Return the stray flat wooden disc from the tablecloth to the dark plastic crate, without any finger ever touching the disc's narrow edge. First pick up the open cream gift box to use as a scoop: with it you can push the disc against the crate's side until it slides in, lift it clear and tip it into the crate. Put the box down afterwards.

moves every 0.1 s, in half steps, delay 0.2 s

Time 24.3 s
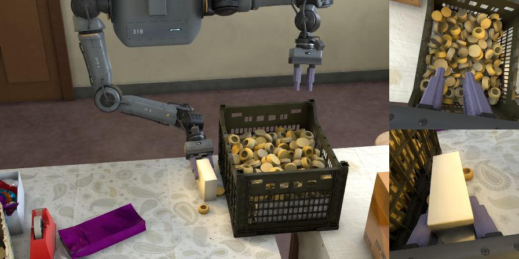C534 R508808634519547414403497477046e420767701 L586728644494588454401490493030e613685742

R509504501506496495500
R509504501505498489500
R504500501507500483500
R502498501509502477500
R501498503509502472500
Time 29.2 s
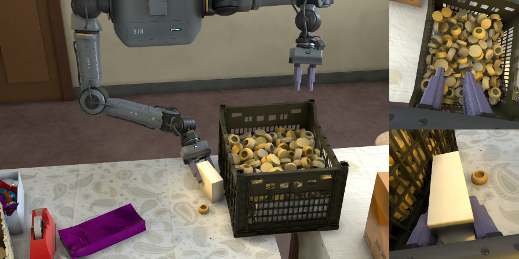C534 R510808631539547421409504458046e407767697 L586728644494588454401490493030e613685742

R503496502511510476500
R502496504511514473500
R499494504512518475500
R501494506514520473500
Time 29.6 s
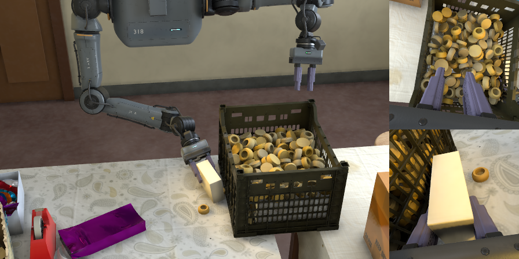C534 R511807631540546421408522467046e408768701 L586728644494588454401490493030e613685742

R501494503512520472500
R496492502512514472500
R493488500512508472500
R489488498511506469500
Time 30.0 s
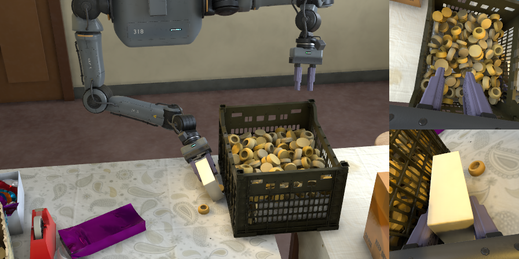C534 R511805632539546420412544482046e409770706 L586728644494588454401490493030e613685742

R489486498513504467500
R488486499511502469500
R489488498510502471500
R492492497507500478500
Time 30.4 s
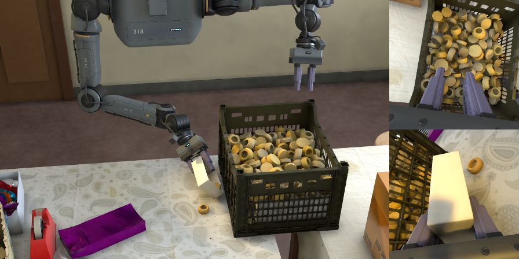C534 R508802632547544423424565491046e402771709 L586728644494588454401490493030e613685742

R497494498505500486500
R498498499
R500498500499500497500
hold
